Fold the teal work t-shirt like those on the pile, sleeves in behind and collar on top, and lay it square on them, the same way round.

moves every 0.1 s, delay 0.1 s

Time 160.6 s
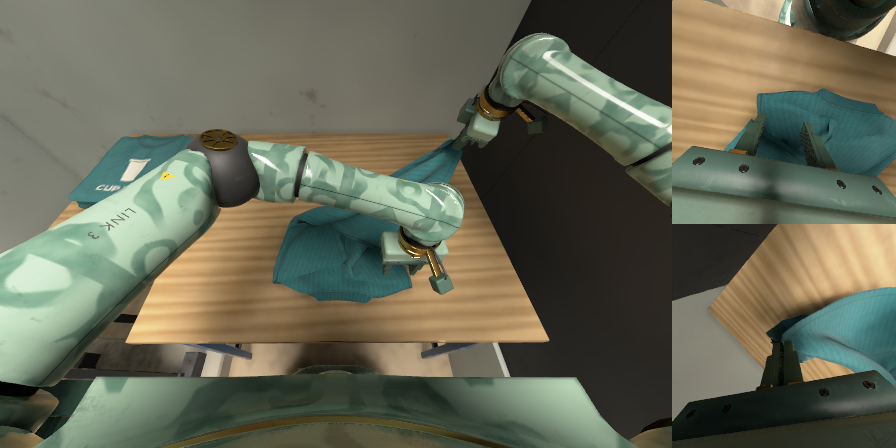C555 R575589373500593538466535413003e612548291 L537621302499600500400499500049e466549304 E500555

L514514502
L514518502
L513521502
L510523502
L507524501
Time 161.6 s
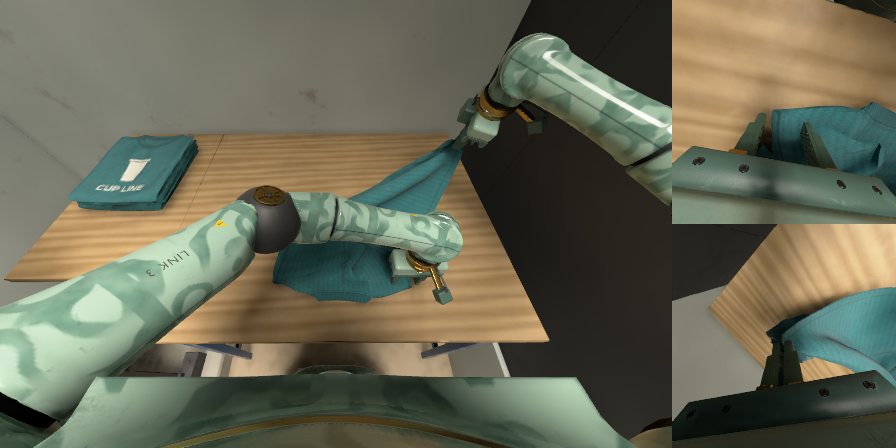C555 R575589373500593538466535413003e612548291 L545641303500600500400500500049e476563296 E500555

L500502500
hold
hold
R500499500 L500502500500500499460
L500502500500500499460
L500502499500500499462
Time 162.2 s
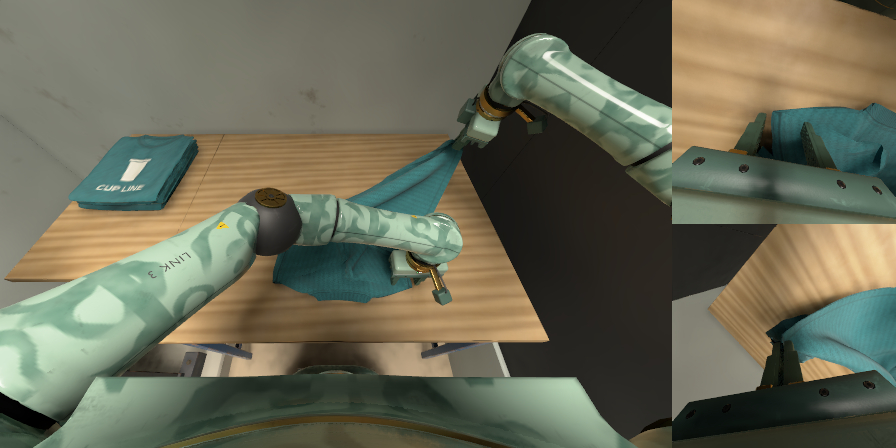C555 R575589373500593538466535413003e612548291 L545641303499600500400499500038e477563296 E500555

hold
hold
hold
hold
hold
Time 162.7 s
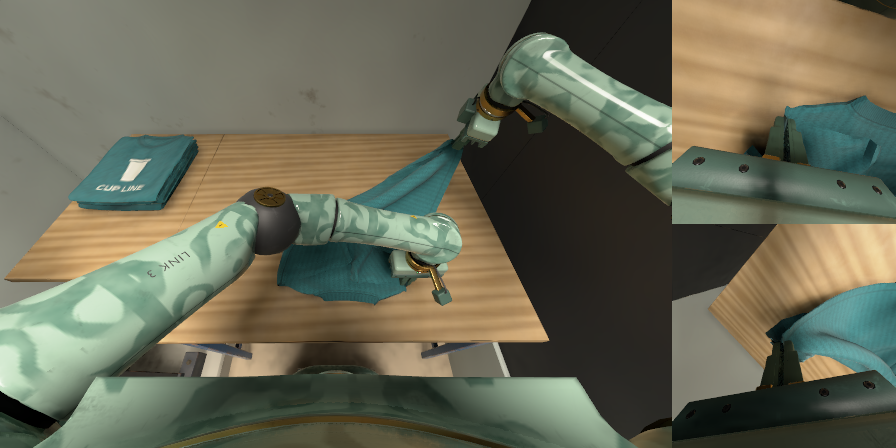C555 R575589373500593538466535413003e612548291 L545641303500600500400500500004e476563296 E500555

hold
hold
hold
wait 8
R501496498500499500500 L499496500500501500500
R502492497 L498488501500503500500
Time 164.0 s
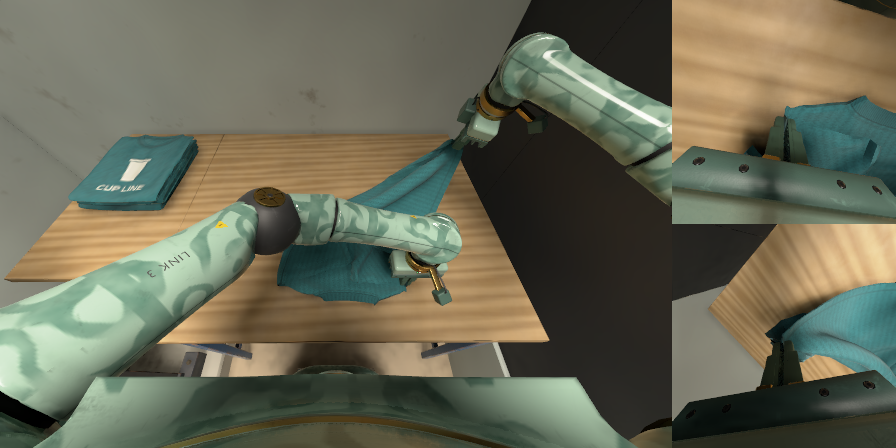C555 R575589373500593538466535413003e612548291 L545641303500600500400500500004e476563296 E500555

R502487495499498499500 L496479501500504500500
R503483493498497498500 L495470501500505500500
R504479491498496498500 L493464502499506500500
R504478490499495499500 L490461503500507501500
R503478489500496499500 L488461504502509501500
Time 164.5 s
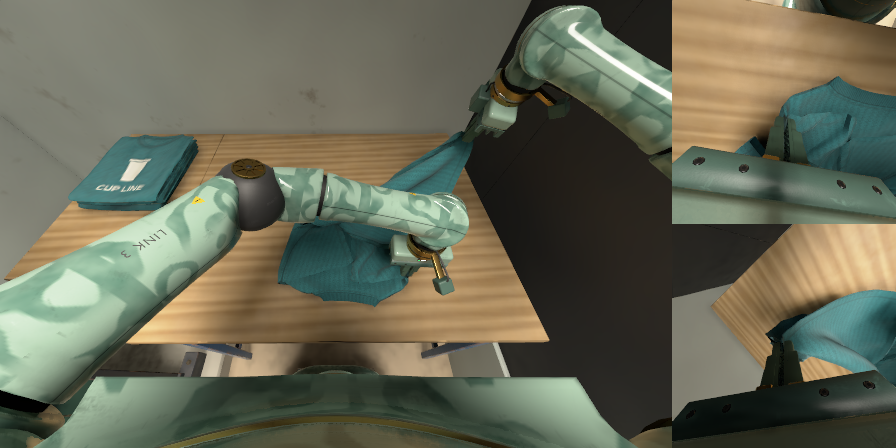C555 R577579369500593536472534410003e615543289 L541624304500600501401500511004e470553302 E500555

R503477488501496498500 L487461505503510502500
R502477488502496497500 L484462507504511503500
R502478487503496498500 L481464508506512503500
R502479487503496498500 L479464509507513503500
R501479486503496498500 L477464510507513503500
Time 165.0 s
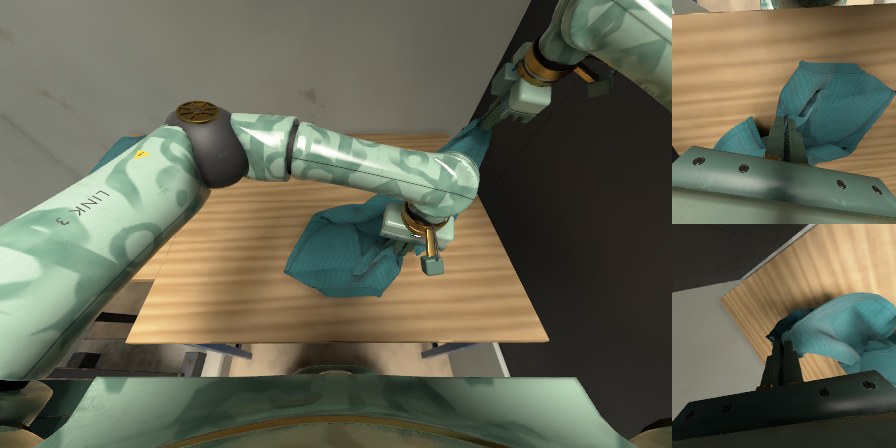C555 R578567362501592540480539410003e619538284 L532604309498599511405494532004e462538307 E500555

R501480485503496498500 L475465510506512503500
R501480485503496498500 L473466511506512503500
R501479485504496498500 L472466510507512503500
R501479484504496498500 L471466509507512503500e472479501
R501480483503496498500 L470467509506513503500e470483500
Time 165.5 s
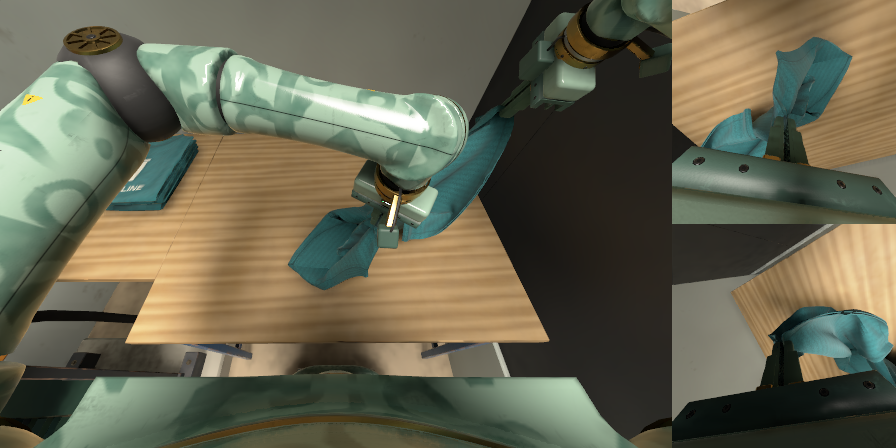C555 R579556354501588547489546412003e624534278 L517585314498597524415485551004e447525308 E500555

R501481484503496498500 L470468508506513503500e468482498
R500480485503496498500 L471468506507512503500e470482496
R501479484503496498500 L471467505507512503500
R501480484504497500500 L471467503507511504500
R500480484503498501500 L471468501507510505500
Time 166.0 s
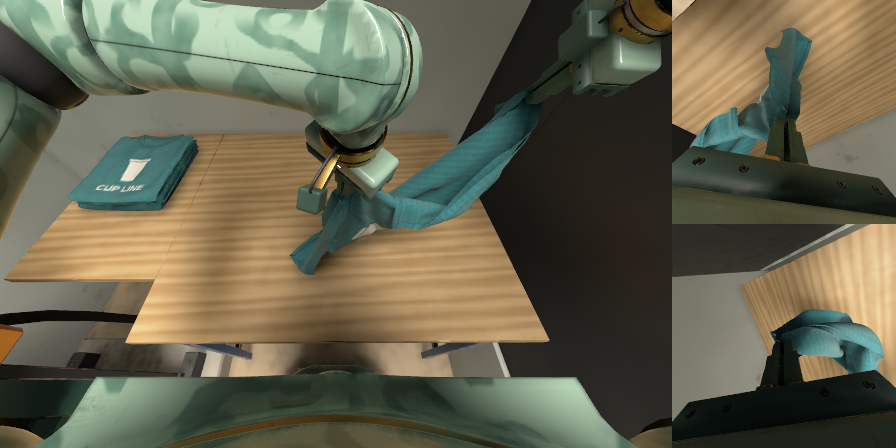C555 R580545346499585553496552415003e628531273 L502568318500593537430474566004e429516306 E500555

R501480483503499501500 L471469501507510505500
R500480483504500501500 L470469500507510505500
R500480482504500501500 L469469499507509505500e470488487
R500480482503499501500 L469469499507509505500
R501481482503499501500 L469470499507509505500
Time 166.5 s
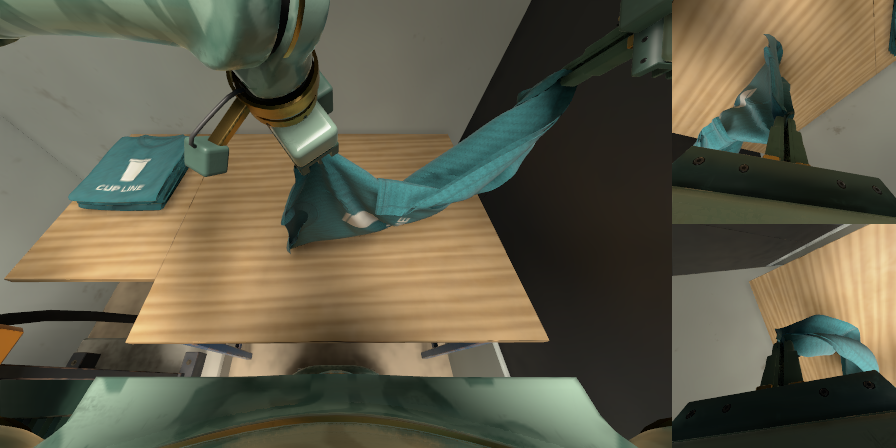C555 R580534337497581558496558419003e631527266 L485551318501587549446459573004e413508299 E500555

R500481482503500502500 L468470499507509505500
R500480483503500502500 L468470499507509505500
R500480484504500501500 L468471499507509505500
R500481484504499501500 L468471500507510504500e469507481
R500481485503499502500 L468470500507510504500
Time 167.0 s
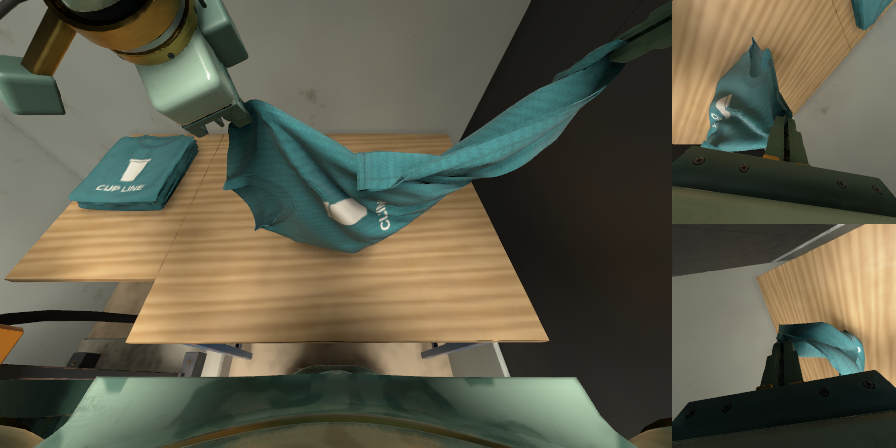C555 R581525328495577563495563423003e633525262 L470537317503581559461447575004e399506290 E500555

R500481487503500501500 L468471500508509505500
R500480488503500501500 L468470500508508505500
R500480489503500502500 L467470500505508504500
R499480491 L466469500502507504500
R499480493500500502500 L465469500501506504500
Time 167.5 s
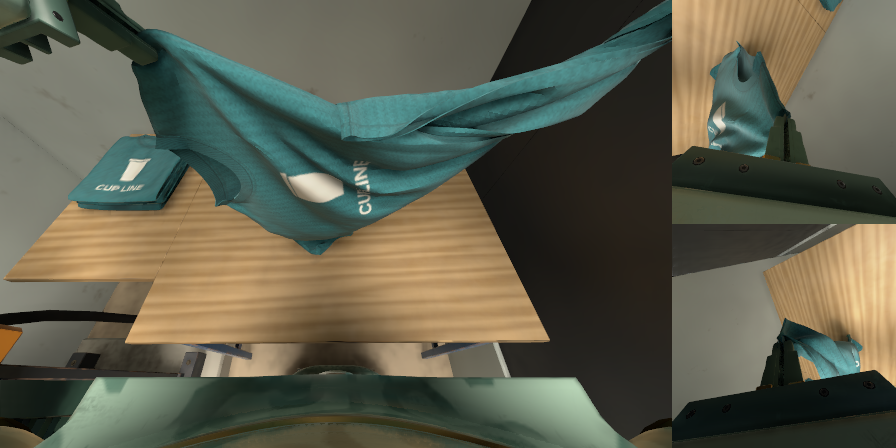C555 R581513321492574567493567426003e633521259 L450518317509574567480436574004e381511276 E500555

R499480493 L465470500501505504500
R500482492500500502500 L470473500501505503500
R500486489 L476477498501505503500
R500491482 L483484488
R500495476 L489489479501500501500
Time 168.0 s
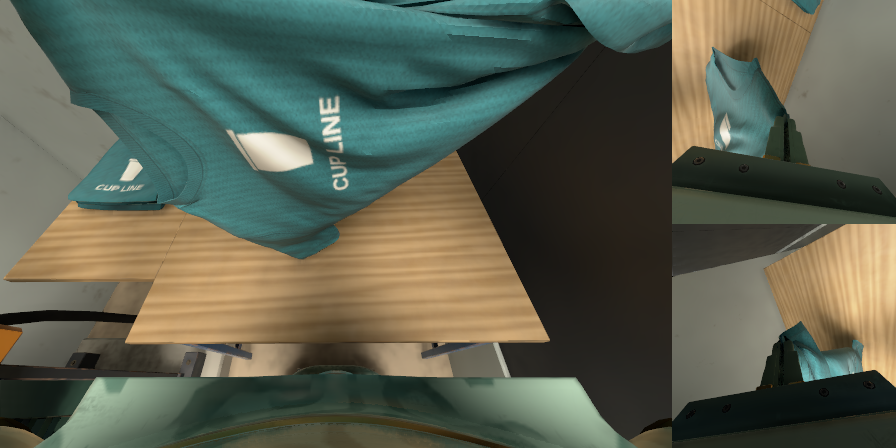C555 R580504315490574567491566426003e632516258 L435505315511574567491434575004e375511266 E500555

R500496476 L494493476
R501498481 L497496480
R501500490 L498499490
hold
L500500500
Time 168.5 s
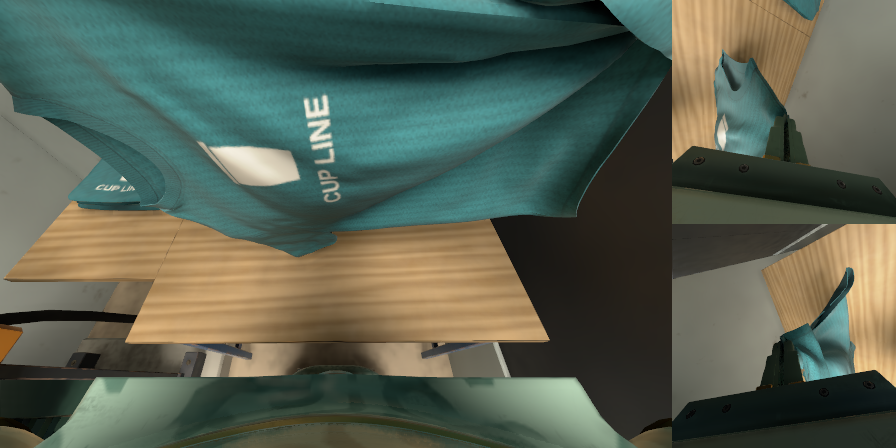C555 R581503307490574567491566426003e633516254 L433503307510573567490434574004e373510261 E500555

hold
R500499499
hold
hold
hold
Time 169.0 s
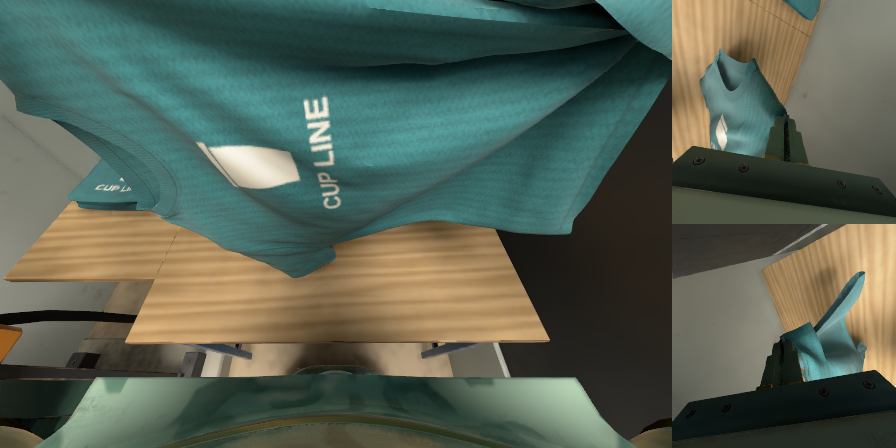C555 R580503307490574567491566426003e633516254 L433503307510573567490434574004e373510261 E500555

hold
hold
hold
hold
hold
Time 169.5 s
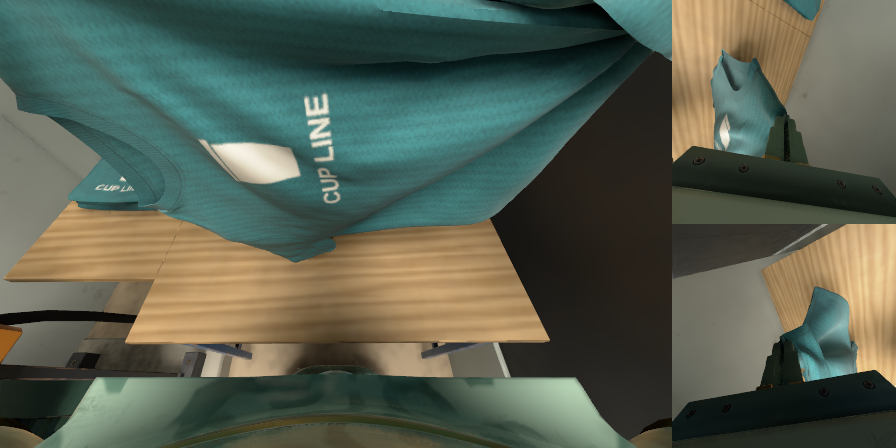C555 R580503308490574567491566426003e633516254 L433503307510573567490434574004e373510261 E500555

hold
hold
hold
hold
hold
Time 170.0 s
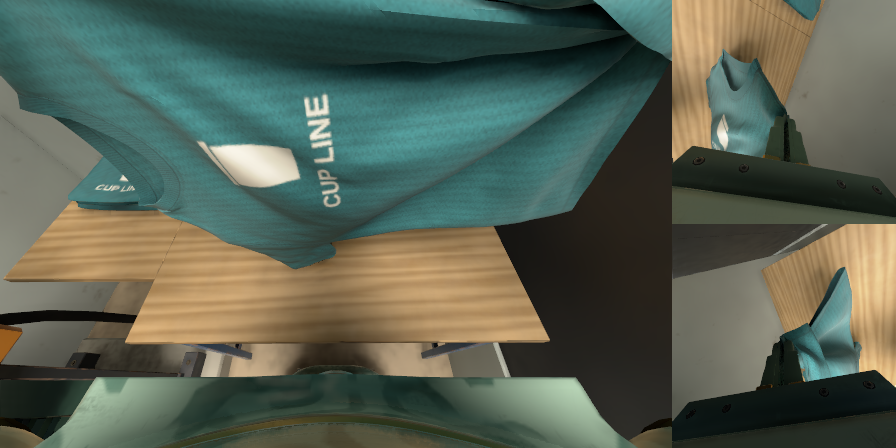C555 R580503308490574567491566426003e633516254 L433503307510573567490434574004e373510261 E500555

hold
hold
hold
hold
hold
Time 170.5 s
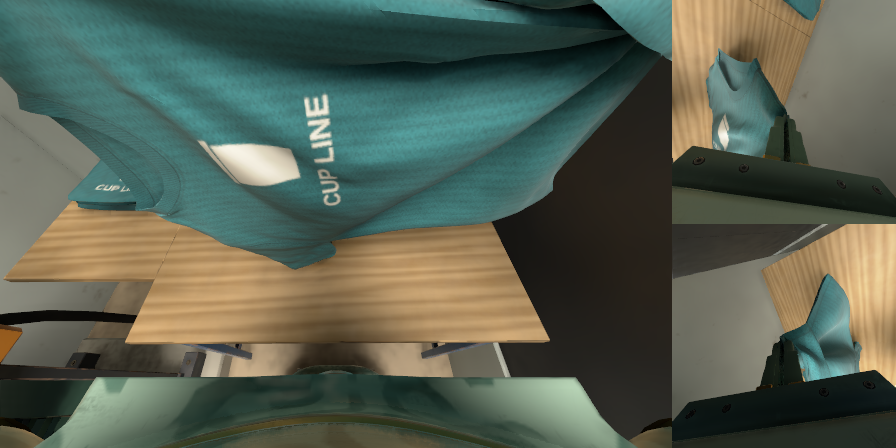C555 R580503308490574567491566426003e633516254 L433503307510573567490434574004e373510261 E500555

hold
hold
hold
hold
hold
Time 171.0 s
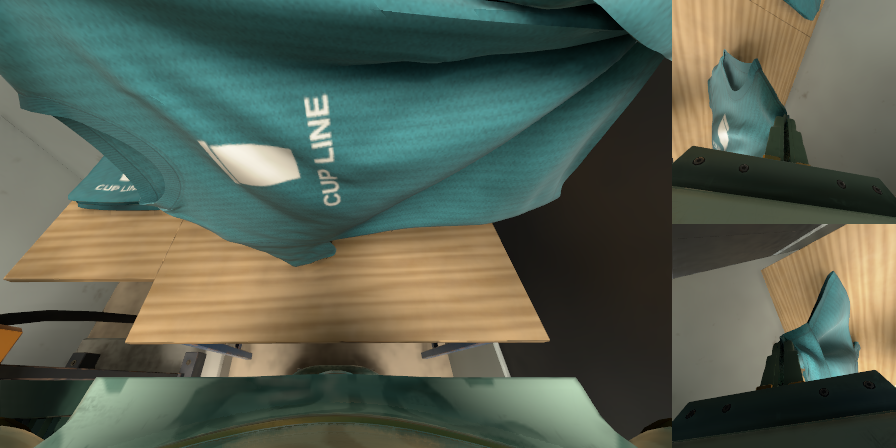C555 R580503308490574567491566426003e633516254 L433503307510573567490434574004e373510261 E500555

hold
hold
hold
hold
hold
